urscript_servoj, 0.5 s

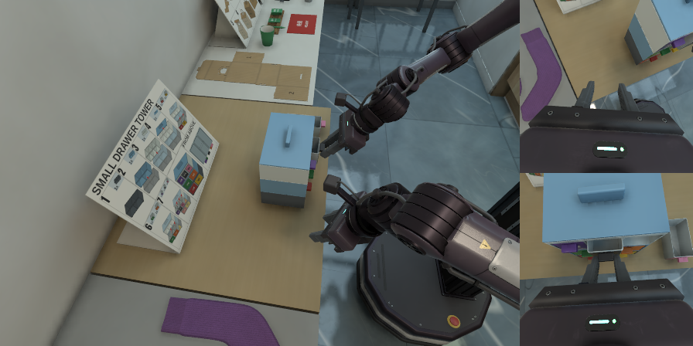R joints 25 18 -52 101 -20 -80 -106, 525 -11 172, 57 -1 -82, 0 -100 1, 27. L joints 29 61 -33 108 -63 -24 -98, 526 257 216, 44 -24 -86, -48 -88 0, 44. Torso joints 860. Base. Camera 584 577 812, 13 -59 -79, -98 -17 -4
servoj([0.4438, 0.3220, -0.9136, 1.7603, -0.3428, -1.3988, -1.8539]) # right
rq_move(193) # right
servoj([0.4988, 1.0683, -0.5816, 1.8777, -1.1079, -0.4121, -1.7166]) # left
rq_move(153) # left
set_torso([0.860])
set_base([0.000, 0.000, 0.0000])

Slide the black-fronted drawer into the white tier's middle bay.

servoj([0.4550, 0.2809, -0.8819, 1.6937, -0.2822, -1.3778, -1.9549]) # right
rq_move(153) # right
servoj([0.4984, 1.0695, -0.5807, 1.8771, -1.1079, -0.4101, -1.7172]) # left
set_base([0.000, 0.000, 0.0006])
